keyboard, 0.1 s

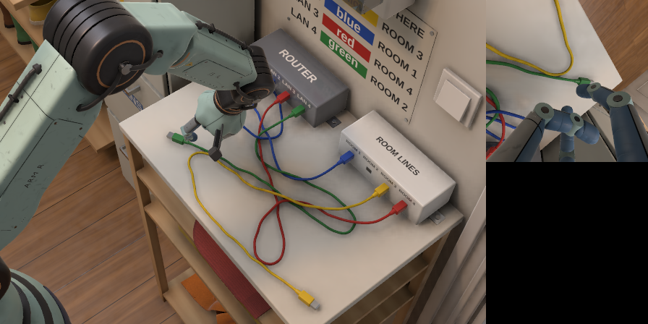R -74 1086 837, -33 92 23, -74 -40 55, 33, tips 0 28 103, 20 12 147, -20 12 147. Base. Camera 1149, 0 82 58, 100 0 0

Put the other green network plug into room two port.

> a11 f1 w5 q2 x1
